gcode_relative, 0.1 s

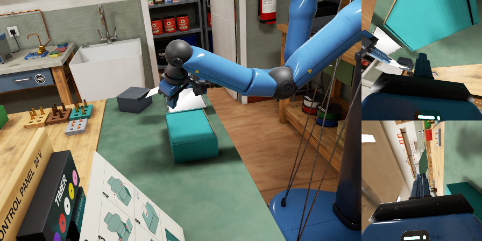R 646 -127 1051, 100 -1 0, 0 0 -100, 0. L 682 64 1066, 12 -50 -86, 78 59 -23, 0. Base. Camera 765 1008 1493, -10 -88 -46, -98 17 -11

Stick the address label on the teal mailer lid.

T1 G91 G1 X-8.7 Y23.9 Z-0.5 A0.1 B-0.2 C2.8 S0.0
